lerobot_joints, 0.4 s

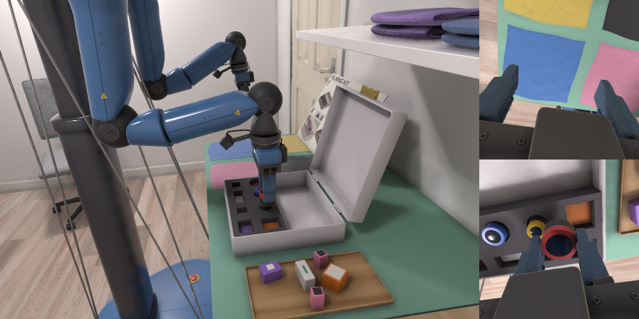R joints 5 -14 116 0 -103 -5, 346 -240 126, 0 -1 -100, 0 -100 1, 41. L joints 15 -9 126 2 -111 -15, 371 290 203, 10 0 -99, 0 -100 0, 94. Torso joints 795. Base. Camera 228 -870 517, 8 90 -43, 99 -12 -6
{"right_j1.pos": 5.0, "right_j2.pos": -13.8, "right_j3.pos": 116.2, "right_j4.pos": -0.5, "right_j5.pos": -102.5, "right_j6.pos": -4.8, "right_grip.pos": 43, "left_j1.pos": 15.5, "left_j2.pos": -9.4, "left_j3.pos": 126.1, "left_j4.pos": 1.8, "left_j5.pos": -111.0, "left_j6.pos": -14.9, "left_grip.pos": 100, "t1.pos": 794.9, "forward.pos": 0.0, "left.pos": 0.0, "turn_left.pos": 0.0}

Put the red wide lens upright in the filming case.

{"right_j1.pos": -11.5, "right_j2.pos": -13.1, "right_j3.pos": 115.3, "right_j4.pos": 0.1, "right_j5.pos": -102.3, "right_j6.pos": 11.8, "right_grip.pos": 39, "left_j1.pos": 15.5, "left_j2.pos": -9.4, "left_j3.pos": 126.1, "left_j4.pos": 1.8, "left_j5.pos": -111.0, "left_j6.pos": -15.0, "left_grip.pos": 100, "t1.pos": 794.9, "forward.pos": 0.0, "left.pos": 0.0, "turn_left.pos": 0.0}
